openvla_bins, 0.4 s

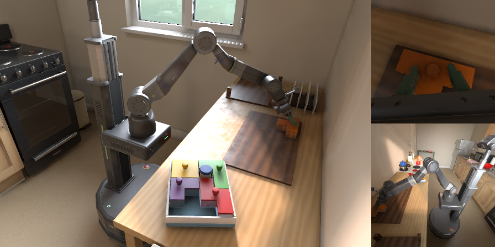R 527 -15 1239, 59 71 38, -8 52 -85, 52. Base. Camera 1487, 3 -85 -52

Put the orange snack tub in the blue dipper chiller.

128 128 128 128 128 128 28 128 128 128
